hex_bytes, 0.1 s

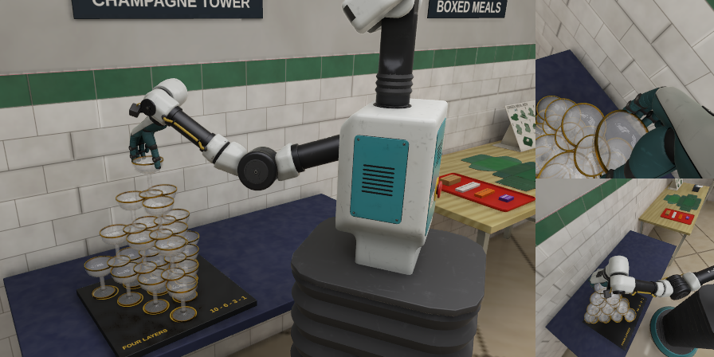R -344 384 1240, 0 100 1, -80 0 60, 79, tips 15 0 126, 21 94 127, 3 96 125, -13 92 122, -28 94 107. Base. Camera 825, 0 33 94, 100 0 0

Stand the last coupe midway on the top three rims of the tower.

80080080080080080052580074080080D8738007F38598008028227FB80080D800800800800
